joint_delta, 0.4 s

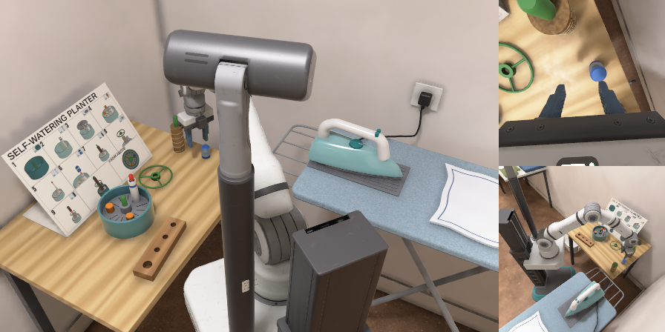R joints 1 48 83 1 49 -16, 685 -10 92, -1 2 -100, 23 -97 -2, 51. Torso joints 481. Base. Camera -537 329 1107, 68 -29 -67, -40 -91 -1

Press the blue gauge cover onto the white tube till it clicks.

R520534457492513499500 B500500500
